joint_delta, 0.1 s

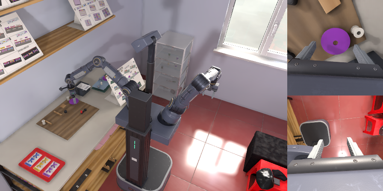R joints -16 -11 -29 112 -26 75 -6, 296 -365 306, 0 0 -100, -1 -100 0, 62. L joints 82 47 -37 66 38 58 21, -45 736 49, 0 0 -100, 61 79 0, 100. Torso joints 536. Base. Camera -1192 -511 1441, 69 33 -64, 46 -89 4

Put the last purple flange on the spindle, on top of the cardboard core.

L503517507495507486499500 B500500500
